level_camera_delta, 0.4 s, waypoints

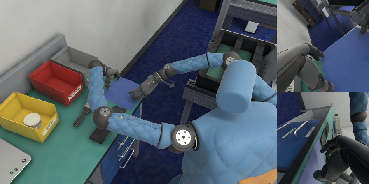R 25 940 856, -65 71 27, -48 -10 -87, 55, tips 17 11 124, 27 82 125, 6 83 124, -16 83 121. L -119 938 937, 0 100 1, -48 1 -88, 80, tips 17 -1 123, 28 -96 125, 6 -98 125, -17 -98 121. Camera 978, 3 73 68, 100 -3 0

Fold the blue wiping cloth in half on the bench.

R503515498500501500501t500500500i500500500m500500500r500500500 L500517502500502500483t500488500i499507500m500508500r501513500
